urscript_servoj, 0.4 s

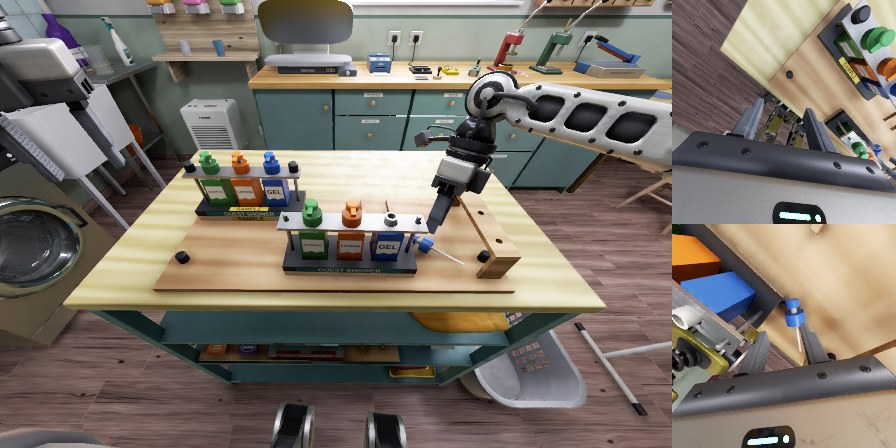R joints 93 39 -92 88 -68 94 -6, 434 -157 93, -30 17 -94, 77 -54 -34, 44. L joints 117 74 -86 109 108 -115 -106, 350 352 244, 0 0 -100, 56 -83 0, 56. Torso joints 382. Base. Head 5 46. Camera 120 7 397, 69 6 -72, 8 -100 0
servoj([1.6208, 0.6885, -1.5997, 1.5428, -1.1871, 1.6454, -0.1017]) # right
rq_move(154) # right
servoj([2.0480, 1.2917, -1.5067, 1.9107, 1.8912, -2.0091, -1.8461]) # left
rq_move(126) # left
set_torso([0.382])
set_base([0.000, 0.000, 0.0000])
set_head([0.0821, 0.8002])

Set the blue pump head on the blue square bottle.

servoj([1.5832, 0.6963, -1.6130, 1.5492, -1.2159, 1.6011, -0.0940]) # right
servoj([2.0469, 1.2904, -1.5062, 1.9113, 1.8909, -2.0091, -1.8467]) # left
